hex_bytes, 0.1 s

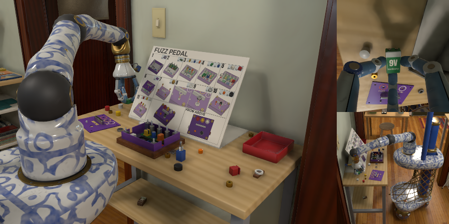R -168 379 1217, 10 99 -14, 41 -17 -89, 26, tips 0 -21 146, 19 11 146, -17 10 145. Base. Camera 432, 0 34 94, 100 0 0

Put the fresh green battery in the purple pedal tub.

7958017CA800800800EB8800800800800800800800800800800800800
